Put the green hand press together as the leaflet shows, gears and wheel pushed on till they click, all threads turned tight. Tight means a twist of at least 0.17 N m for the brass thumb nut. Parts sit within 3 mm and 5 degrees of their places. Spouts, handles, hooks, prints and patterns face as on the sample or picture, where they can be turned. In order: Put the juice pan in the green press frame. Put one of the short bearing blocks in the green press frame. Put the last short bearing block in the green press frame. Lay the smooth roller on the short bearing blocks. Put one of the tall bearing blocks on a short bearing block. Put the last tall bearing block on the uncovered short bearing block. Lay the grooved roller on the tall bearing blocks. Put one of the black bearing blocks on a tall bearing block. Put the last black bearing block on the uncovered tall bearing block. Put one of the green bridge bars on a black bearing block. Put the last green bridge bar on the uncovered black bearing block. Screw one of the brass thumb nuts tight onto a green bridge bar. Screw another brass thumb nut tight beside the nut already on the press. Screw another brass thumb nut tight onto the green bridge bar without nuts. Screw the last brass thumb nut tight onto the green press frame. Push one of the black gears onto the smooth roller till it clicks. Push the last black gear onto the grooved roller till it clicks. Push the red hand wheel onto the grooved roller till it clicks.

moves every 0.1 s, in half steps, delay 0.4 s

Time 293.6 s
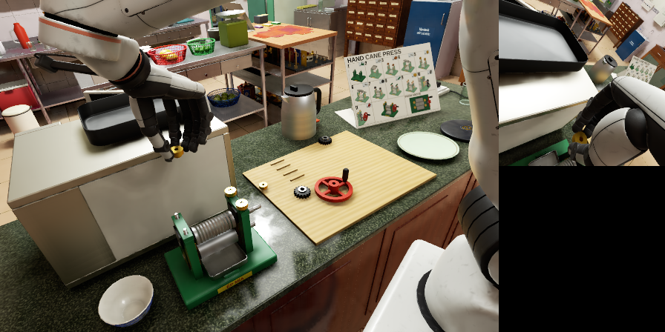C534 R452577383499600502538499593018t521546676i530584678m506587678r482579673l460582655e544497326

R504542499
R503516501
R503504501498500501500
R504498499
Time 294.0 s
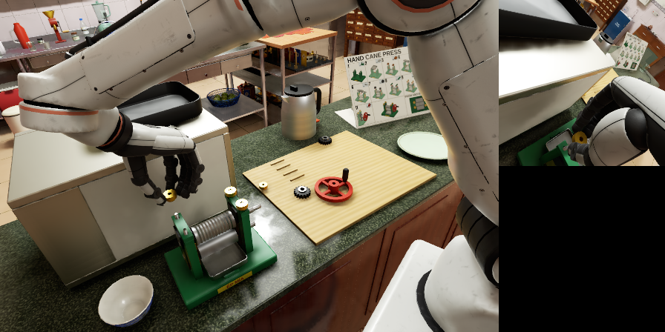C534 R447598376500600501550499587018t521546676i530584678m506587678r482579673l460582655e532503326

hold
hold
hold
R504498502
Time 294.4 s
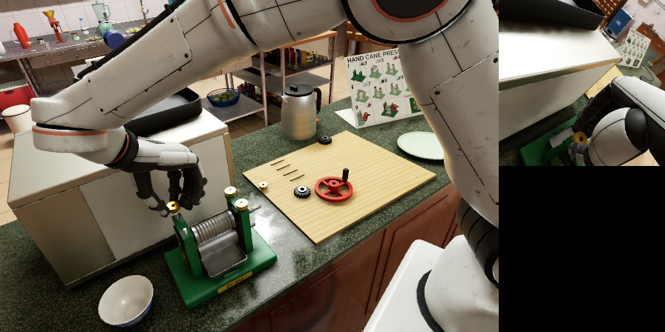C534 R447604375500600500550500587018t521546676i530584678m506587678r482579673l460582655e531504327

hold
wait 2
R503500501499500498500
R503504501498500497500
R503510501497500495500
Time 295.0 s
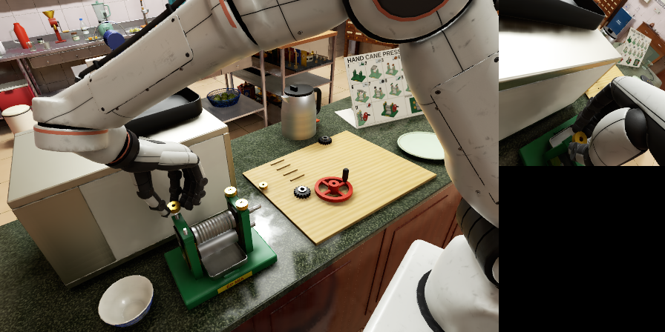C534 R447604376500600500550500587018t521546676i530584678m506587678r482579673l460582655e531504327

R503512501497500495500
R503512501
R503512501
R503508501
R503504501
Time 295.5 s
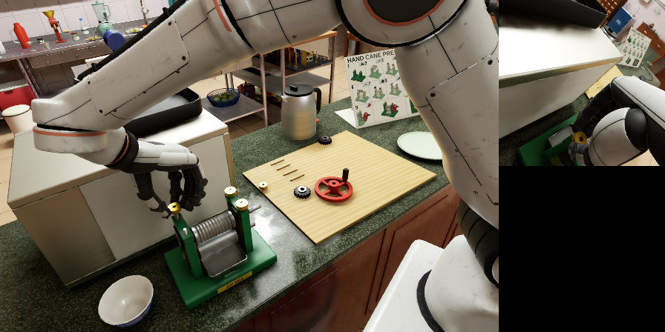C534 R447606375503600498550500587018t521546676i530584678m506587678r482579673l460582655e529506328

hold
hold
R504500499t500505499i500498500m500498499
R506500501t499500500i500500501m500500501
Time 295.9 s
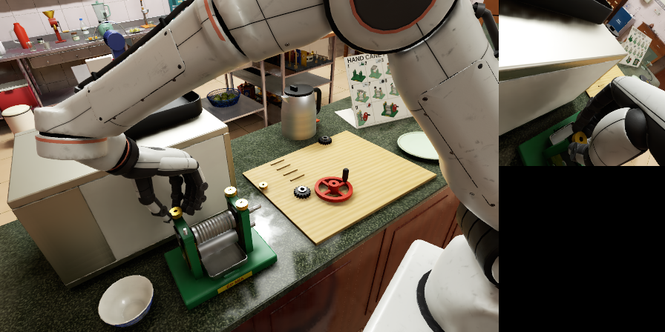C534 R447609375503600498550500587018t522546677i530584678m506586678r482579673l460582655e528506328

R495500521499498498500t500499500i500501500m500501500r500501500l500501500
R480502535t500499500i500502500m500502500r500502500l500502500
R473502513t501500499i500503499m500503499r500503500l500503500
R480498477501500502500t500499500i500503500m500503500r500504500l500503500
R507496464t500498500i500504500m500502500r500509500l500508500
R537496473r500506499l500509500
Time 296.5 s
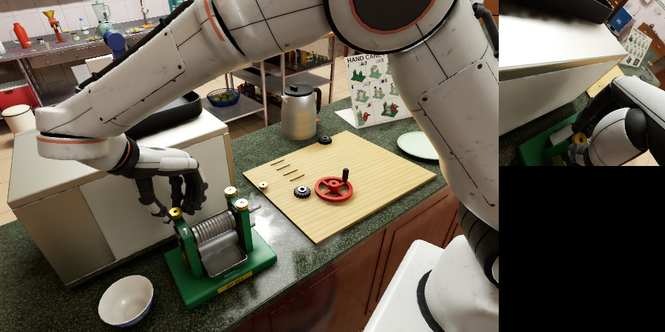C534 R447609377503600497549500587021t521543677i530584678m506587678r482580673l460582655e527507328

R550496471r500505499l500506500
R546494472m500496499r500502500
R540496495
R525498527i499495499
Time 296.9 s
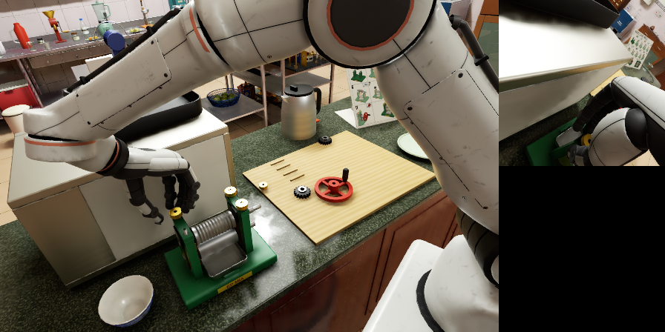C534 R443609376504600498549500587027t521542677i530588678m506594679r482587673l460587655e525509328

R482502548l500501500
R440502547
R437502514t505505499i500501500
R463500481t505508499m500501500
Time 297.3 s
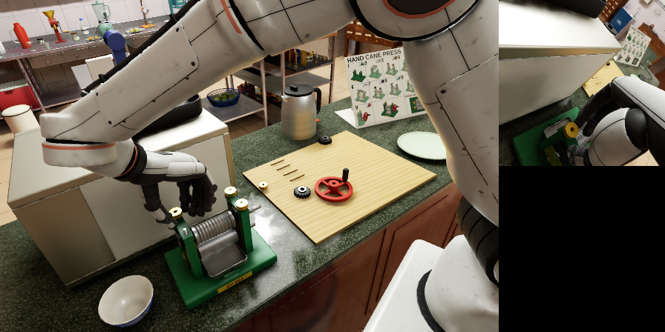C534 R452608372503600498549500587028t521542677i530592678m506590678r482592672l460593655e532503326

R507496467t501502500
R537494473
R550496471m500496499
R546496472t499500500m500495498
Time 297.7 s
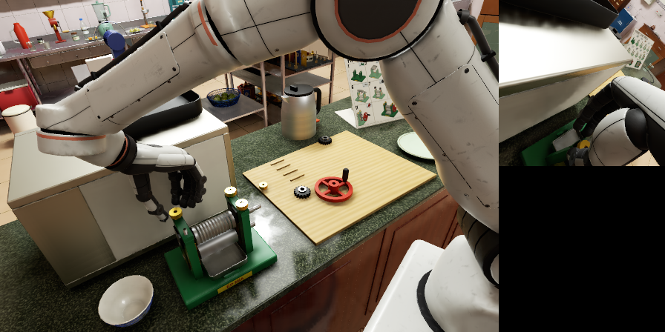C534 R444609379504600497549501587028t521540677i530590678m506590678r482592673l460594655e525509329

R541496497
R528498524i499495499m499500500
R497500531m500501501
R467502522
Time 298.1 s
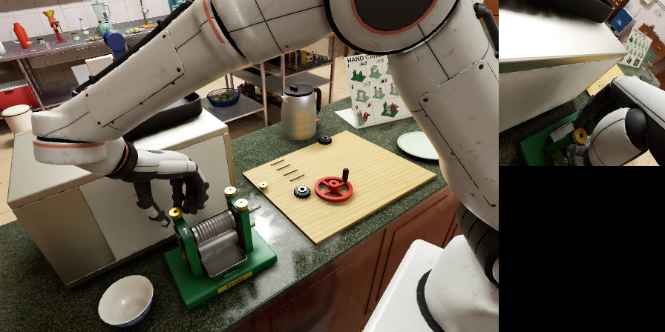C534 R448609373503600498549500587029t522542677i530593679m506592678r482592673l460594655e529506327

R455500526i501500500
R461500531t504503499
R468500507t504505499i500501500
R479498473
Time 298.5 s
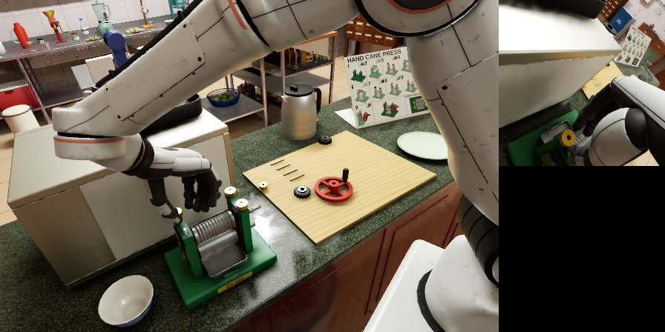C534 R452609375503600497549501587028t520541677i529590678m505591678r482592673l460594655e532504327

R508496466t500501500
R537496475t499500500
R551496473t499499500m499495498
R546494472m499495498
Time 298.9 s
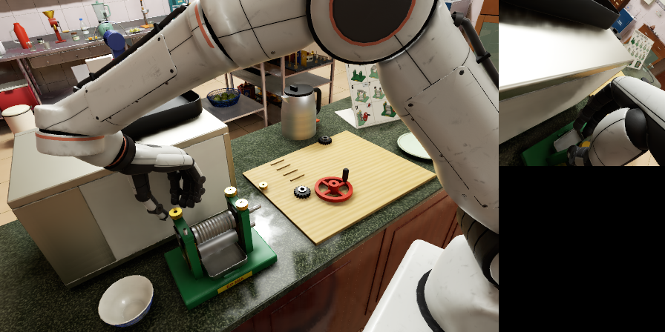C534 R444609379504600497549501587027t522542676i530590678m506591678r482592673l460594655e524509329

R538498496m500499499
R527500525i500495499
R498500533
R468500524i500499500m500501501
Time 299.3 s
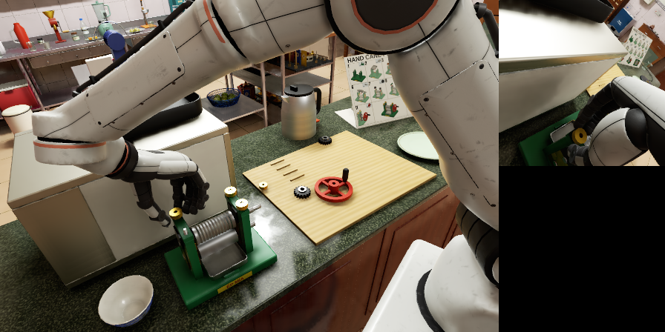C534 R448609373503600498549500587028t521543676i530594679m506591678r482592673l460594655e529505327

R455500526
R459500532t504504500
R468500507t504506500
R479498473t502503500
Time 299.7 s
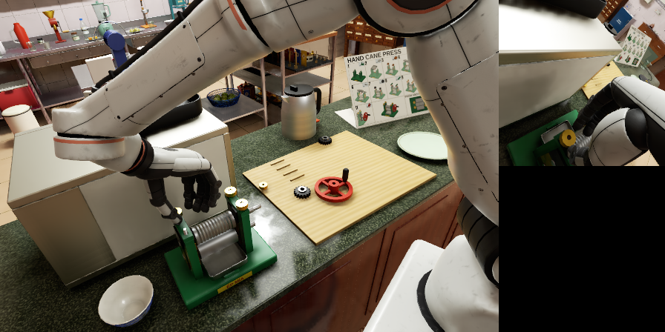C534 R452609375503600497549501587028t520541676i530590678m506590677r482592673l460594655e532504327

R507496464t499500500
R538496474t499499500
R551496473m500495498
R546496472m500495498
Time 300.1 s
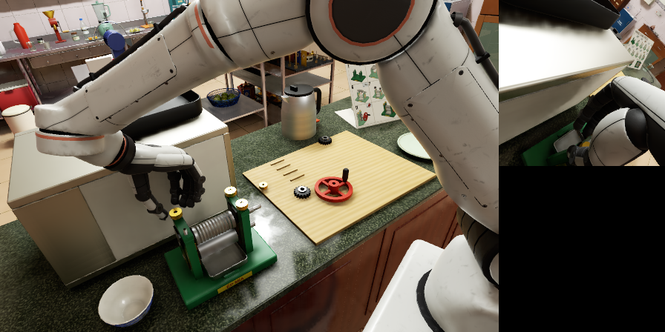C534 R443609379504600497549501587027t522543677i530590678m506591678r482592673l460594655e524509330

R539498498
R528498524m500500501
R493500526m500501501
R463500510
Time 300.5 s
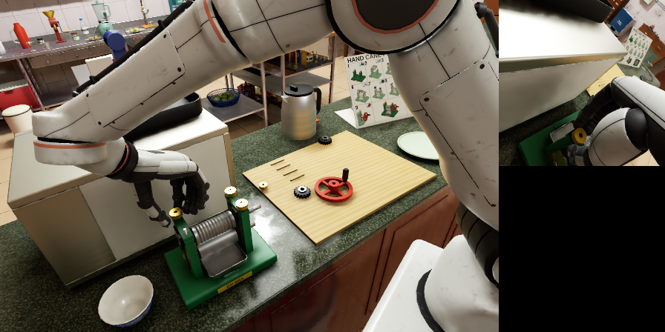C534 R448609373503600498549500587029t521543677i530593679m506592678r482592673l460594655e529505327

R467500501
hold
hold
hold
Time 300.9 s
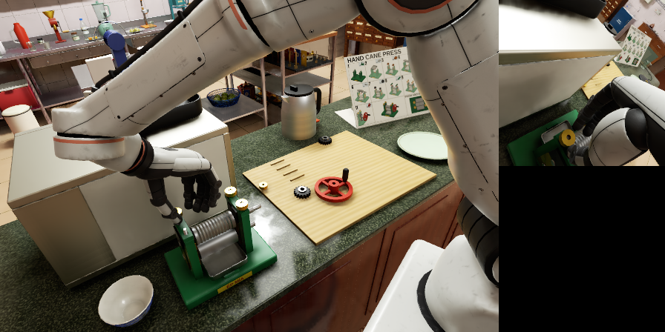C534 R452609375503600497549501587028t520542677i530590678m506591678r482592673l460594655e532504327

R490500524
R476500540
R471500515
R479498476
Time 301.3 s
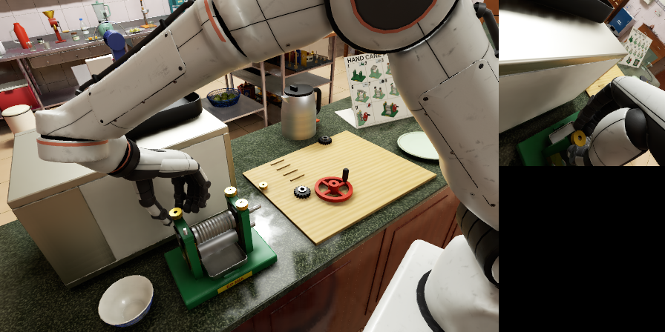C534 R448609375504600498549500587027t521542677i530590678m506591678r482592673l460594655e528506328

R507496464
R538496474
R551496473m500496498
R548496470m500495498
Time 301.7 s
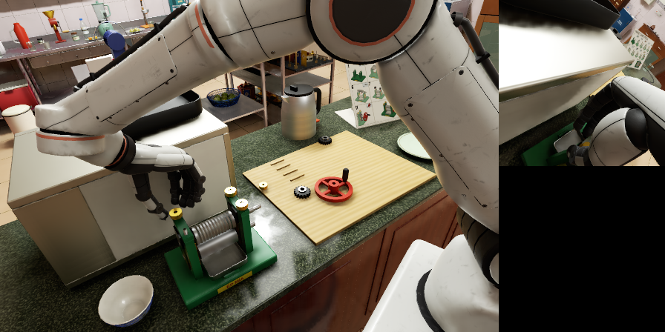C534 R443609379504600497549501587027t521542677i530590678m506591678r482592673l460594655e524509330

R541498497
R528498524m500500501
R497500531m500501501
R468500524m500501500
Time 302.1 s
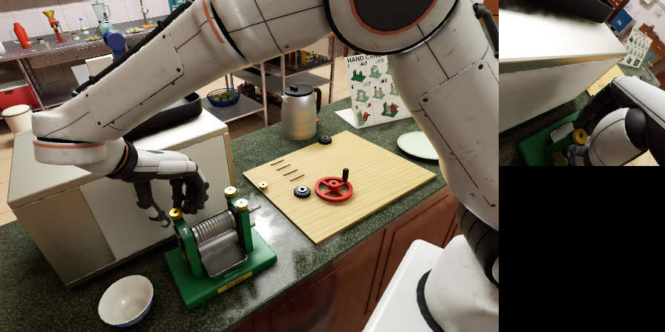C534 R448609373503600498549500587029t521542677i530593679m506592678r482592673l460594655e529506327

R456500527
R459500532t504504499
R467500508t504506499
R479498473t501503499
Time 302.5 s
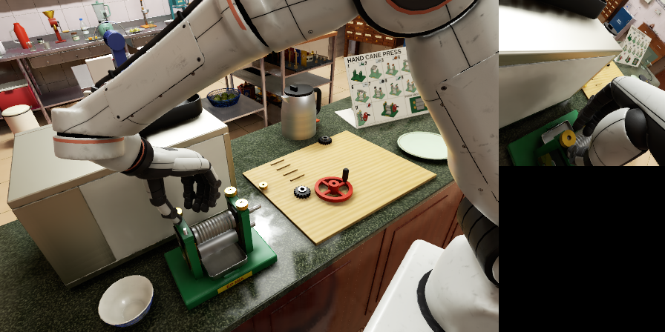C534 R452609375503600497549501587028t519541677i530590678m506591678r482592673l460594655e532504327

R507496464t499500500
R538496474t499499500
R551496473m500495499
R546496472m500495499
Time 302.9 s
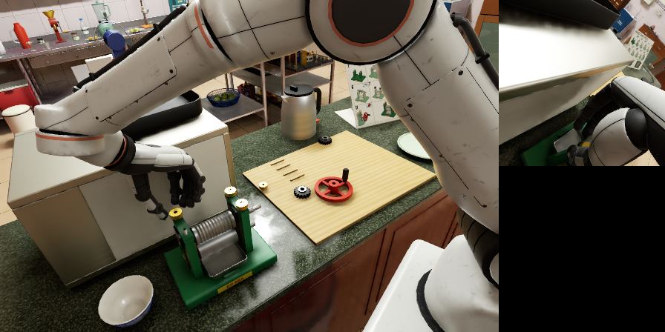C534 R443609379504600497549501587027t522543676i530590678m506591678r482592673l460594655e524509330

R538498496
R528498524m500501500
R498500533m500501500
R468500524
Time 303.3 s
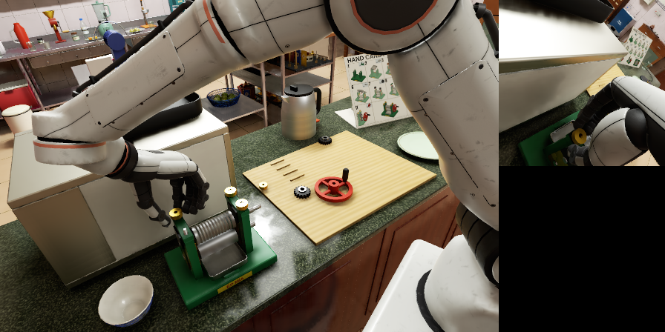C534 R448609373503600498549500587029t521543676i530593679m506592678r482592673l460594655e529505327

R455502526
R459500532t505504500
R468500507t504505500
R478498474
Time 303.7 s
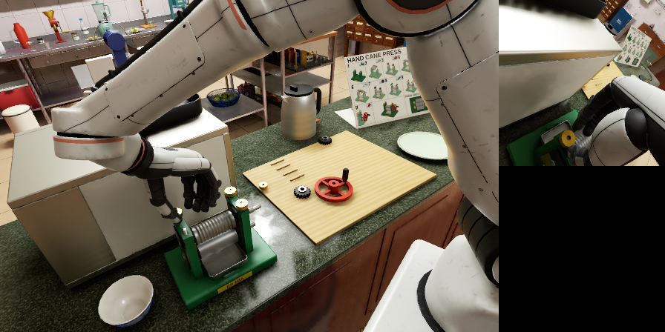C534 R452609375503600497549501587028t519541676i530590678m506591678r482592673l460594655e532504327

R507496464t499500500
R538496474
R551496473m500496499
R546496472m500495499
